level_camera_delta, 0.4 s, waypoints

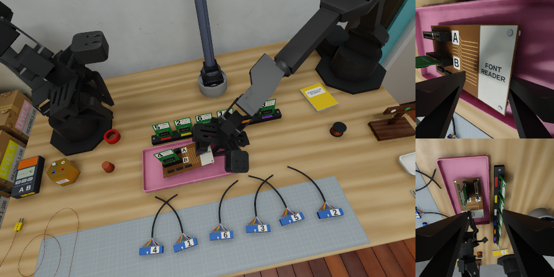R -251 342 307, 34 94 9, -18 -3 98, 36. L -66 531 284, -55 83 -10, 82 55 16, 40. Camera 573, -9 84 53, 99 11 0

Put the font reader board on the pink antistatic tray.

R500500500500500500500 L515509500500501495500
